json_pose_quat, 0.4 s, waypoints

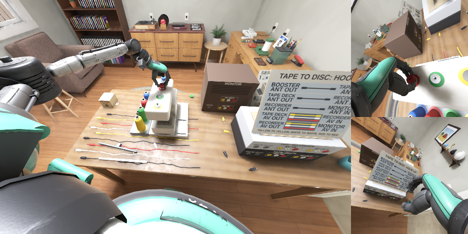R 314 -398 544, 14 0 -99, 99 0 14, 44, tips 16 17 125, 24 76 125, 6 76 125, -10 40 66, -21 39 59. L 579 289 264, 1 1 -100, -64 77 1, 21, tips 15 -28 124, 24 -62 125, 6 -65 125, -10 -43 56, -22 -42 51. Base. Head 20 48. Camera 93 27 643, 59 23 -77, 34 -94 -2
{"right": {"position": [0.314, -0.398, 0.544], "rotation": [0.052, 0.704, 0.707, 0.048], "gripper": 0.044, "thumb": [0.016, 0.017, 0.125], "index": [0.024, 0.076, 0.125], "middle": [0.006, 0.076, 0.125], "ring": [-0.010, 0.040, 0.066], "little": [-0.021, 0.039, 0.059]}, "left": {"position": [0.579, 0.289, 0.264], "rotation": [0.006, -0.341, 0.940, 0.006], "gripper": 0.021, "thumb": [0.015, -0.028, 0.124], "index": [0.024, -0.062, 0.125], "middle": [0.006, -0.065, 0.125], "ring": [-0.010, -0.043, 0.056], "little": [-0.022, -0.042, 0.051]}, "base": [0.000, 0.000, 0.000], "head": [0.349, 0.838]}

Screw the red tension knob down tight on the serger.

{"right": {"ring": [-0.010, 0.041, 0.065]}, "left": {"position": [0.581, 0.290, 0.264], "rotation": [0.004, -0.202, 0.979, 0.006], "gripper": 0.006, "thumb": [0.013, -0.041, 0.120], "index": [0.023, -0.057, 0.124], "middle": [0.005, -0.059, 0.122], "little": [-0.021, -0.041, 0.052]}, "head": [0.344, 0.836]}
